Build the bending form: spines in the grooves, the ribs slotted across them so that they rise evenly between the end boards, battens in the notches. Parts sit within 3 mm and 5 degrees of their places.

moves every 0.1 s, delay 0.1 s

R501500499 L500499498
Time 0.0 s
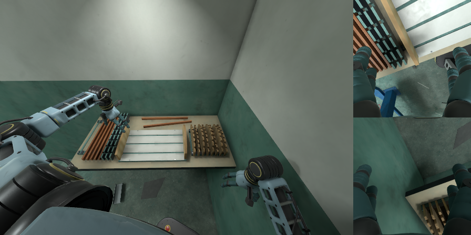C545 R568649287500600500409500540111t519434631i519566631m481566631r481434631e580618215 L410631364500600500592500460112t519566631i519434631m481434631r481566631e390568290

B501503502
B503509505
R499499499 B506518511
B509528517
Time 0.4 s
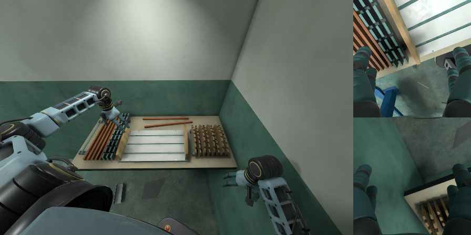C545 R568649288500600500409500540111t519434631i519566631m481566631r481434631e579618217 L409631364500600500592500460112t519566631i519434631m481434631r481566631e388569292

B511537522
B513544526
B515550529
B517553531
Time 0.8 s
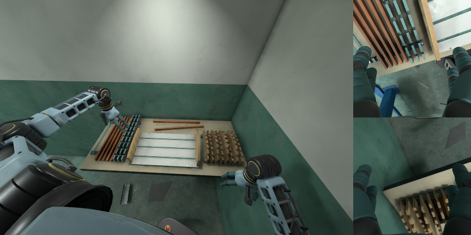C544 R567649289500600500409500540111t519434631i519566631m481566631r481434631e580618217 L408630366500600500592500460112t519566631i519434631m481434631r481566631e391569294

B517556533
B517557534
B517557534
L501496493 B516554533
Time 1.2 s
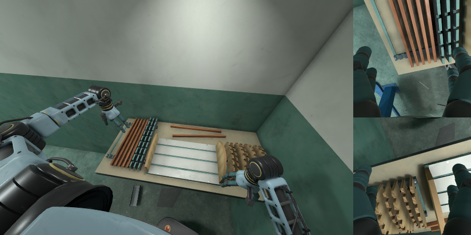C545 R568649286500600500409500540111t519434631i519566631m481566631r481434631e580618214 L410631364500600500592500460112t519566631i519434631m481434631r481566631e390568290

B515551531
B514546527
B513540523
B510532519
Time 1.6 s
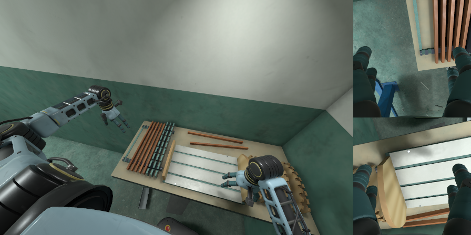C545 R569649287500600500409500540111t519434631i519566631m481566631r481434631e583618212 L411632364501600499592499460112t519566631i519434631m481434631r481566631e393568289

B507524515
B504515509
hold
hold
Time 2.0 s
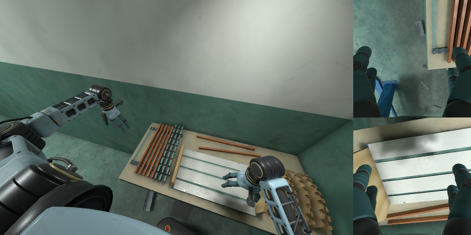C545 R569649286500600500409500541111t519434631i519566631m481566631r481434631e582618213 L411631363500600499592500460112t519566631i519434631m481434631r481566631e391568289

hold
hold
hold
hold
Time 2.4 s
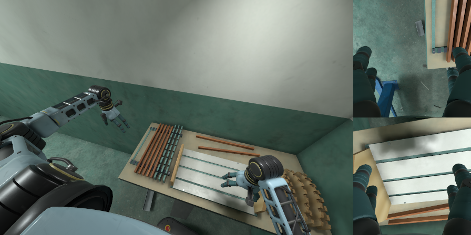C545 R568649287500600500409500541111t519434631i519566631m481566631r481434631e580618216 L410631364500600500592500460112t519566631i519434631m481434631r481566631e390568291

hold
R501500498
hold
hold
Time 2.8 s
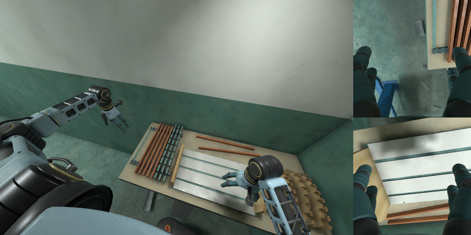C545 R568649287500600500409500541111t519434631i519566631m481566631r481434631e580618215 L410631364500600499592500460112t519566631i519434631m481434631r481566631e390568290

hold
hold
hold
R501499500500501500500
R501497504501504500500e506497507
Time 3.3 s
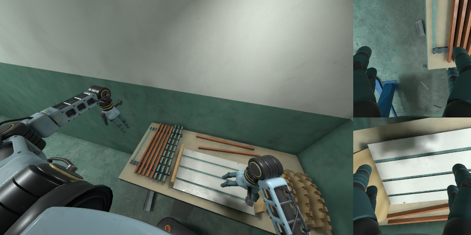C545 R568649287500600500409500541111t519434631i519566631m481566631r481434631e580618215 L410632364500600499592500460112t519566631i519434631m481434631r481566631e390568290

R501493511501508499500e513492514
R502489517501514499500e521487521
R504486523501520498500e528480528
R509483525501527497500e534473532
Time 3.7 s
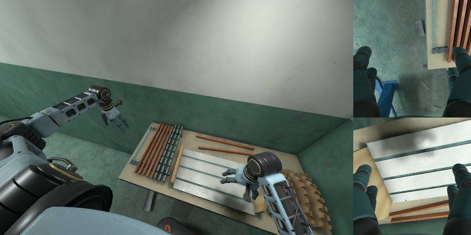C545 R568647290501600500412501547111t519434631i519566631m481566631r481434631e584616219 L410631364500600500592500460112t519566631i519434631m481434631r481566631e390568291

R515479526500533496500e539465535
R524475526500541495500e542456535
R534471524500549494500e544447534
R546466521500558493500e543439529
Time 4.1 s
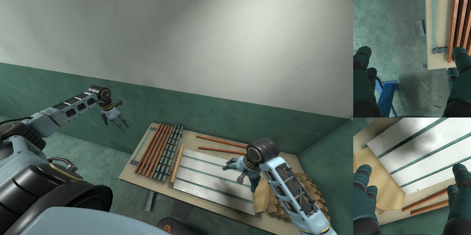C545 R573640300507600499438505578111t519434631i519566631m481566631r481434631e599602232 L410631364500600500592500460112t519566631i519434631m481434631r481566631e390568290

R556461517501566492500e542431523
R565454512503573491500e538427515
R570448507505578492500e534426506
R572442501507582493500e529428497
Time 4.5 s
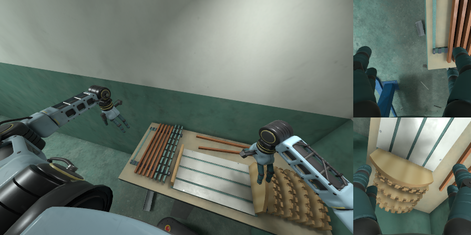C545 R591628306513599492507507600111t519434631i519566631m481566631r481434631e612579238 L410631364500600500592500460112t519566631i519434631m481434631r481566631e390568290

R571438496509583495500e524431490
R567436492510581497500e519437483
R561438489510577499500e514444481 Le501502501
R553442487511570501500e510453479
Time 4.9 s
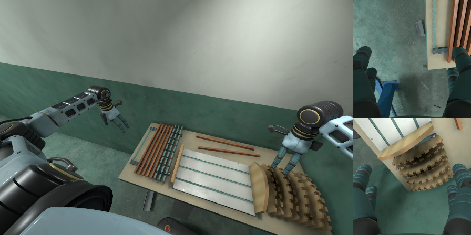C545 R611611306511599490577498563111t519434631i519566631m481566631r481434631e618562235 L410631364500600500592500460112t519566631i519434631m481434631r481566631e390568290

R544449486510561503500e507463479
R535457487509551504500e504470481
R526467489507539504500e502478485
R517477492505526503500
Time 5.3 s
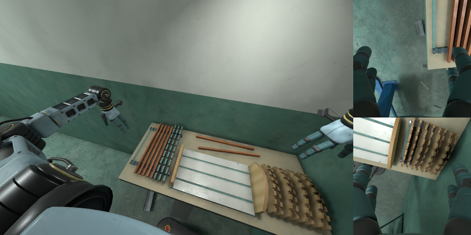C545 R626594302503600496600497495111t519434631i519566631m481566631r481434631e620549228 L410632364500600500592500460112t519566631i519434631m481434631r481566631e390568290

hold
R503495497501506500500
hold
hold
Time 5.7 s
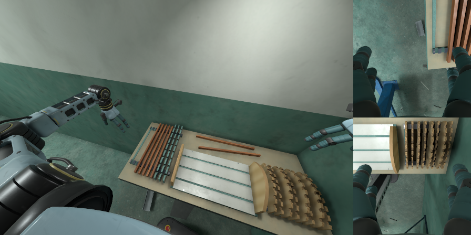C545 R631587301500600500596500472111t519434631i519566631m481566631r481434631e621545225 L410631364500600500592500460112t519566631i519434631m481434631r481566631e389568290

hold
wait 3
R500500497
hold
hold
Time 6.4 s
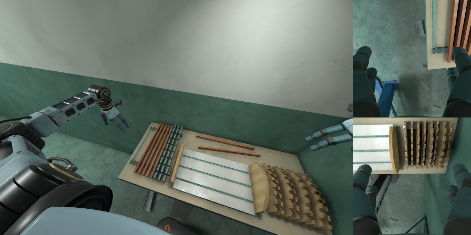C545 R630587301500600500596500472111t519434631i519566631m481566631r481434631e621545225 L410631364500600500592500460112t519566631i519434631m481434631r481566631e389568290

hold
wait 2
L504499498500500499500
L511498498500499498500
L521497498499498496500e505504505
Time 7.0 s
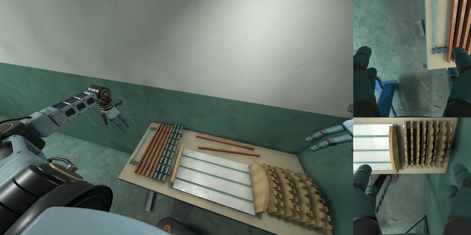C545 R630587300500600500596500472111t519434631i519566631m481566631r481434631e621545225 L411631364501600499592499460112t519566631i519434631m481434631r481566631e390568290

L533494499499497495500e507504508
L544491498499497493500e509505511
L555488498498497492500e511506513
L564483496497497491500e514505517
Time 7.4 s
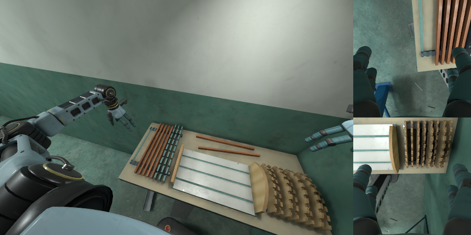C545 R630588300500600500596500472111t519434631i519566631m481566631r481434631e621545225 L421630364506600498593493463112t519566631i519434631m481434631r481566631e391570292

L571477495497498490500e517504521
L576470492497498491500e519500523
L578465488497499493500e521496525
L576460484497500495500e523491527
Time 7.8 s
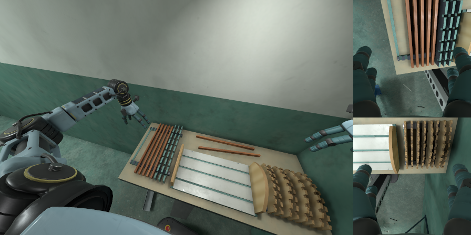C545 R630588300500600500596500472111t519434631i519566631m481566631r481434631e621545225 L445622363516599495592483466112t519566631i519434631m481434631r481566631e396571298

L572456480e524484528
L565454477498500500500e523479526
L556454475499500503500e524474525
L546456474500499505500e521470521
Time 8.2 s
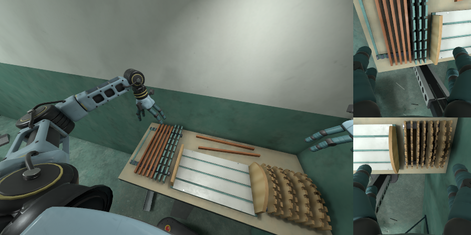C545 R630588300500600500596500472111t519434631i519566631m481566631r481434631e621545224 L468609357518598493592481466112t519566631i519434631m481434631r481566631e402566306

L535459474502499507500e520468518
Re499499502 L526464476503498508500e517467514
L518468478503497509500e515468510
Re499502503 L511473481503496509500e512470508
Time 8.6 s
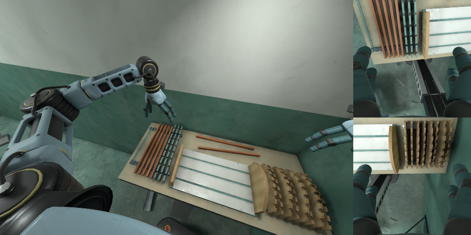C545 R630588300500600500596500472111t519434631i519566631m481566631r481434631e621545224 L479596349510599496594489467112t519566631i519434631m481434631r481566631e408556312

L506478484503496508500e509474504
L502484488503497506500e507479502
L501489492502498504500
L500493495
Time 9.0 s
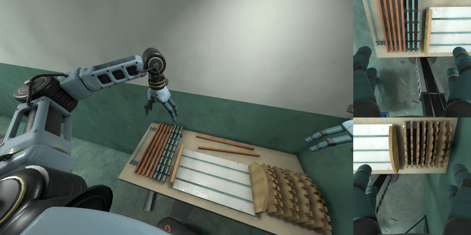C545 R630588300500600500596500472111t519434631i519566631m481566631r481434631e621545225 L482589345501600500596499471112t519566631i519434631m481434631r481566631e412546314

L499497497500499501500
hold
L499499499
hold
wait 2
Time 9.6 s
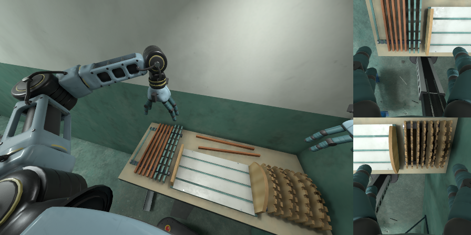C545 R630588300500600500596500472111t519434631i519566631m481566631r481434631e621545225 L482588344500600500596500472112t519566631i519434631m481434631r481566631e412545314

hold
hold
L498499498
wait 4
R500501499 L500502499
R500506499e499506503 L500507499e501506501
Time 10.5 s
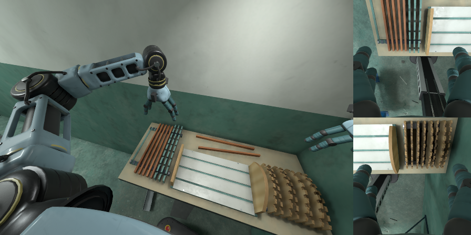C545 R630588300500600500596500472111t519434631i519566631m481566631r481434631e621545225 L481588344500600500596500472112t519566631i519434631m481434631r481566631e412546314

R499513499e499514503 L499514499e501514501
R499522499e499522503 L499522499e501522501
R499529499e500527502 L499529499e501528501
R499531499e500528502 L499531499e501528501
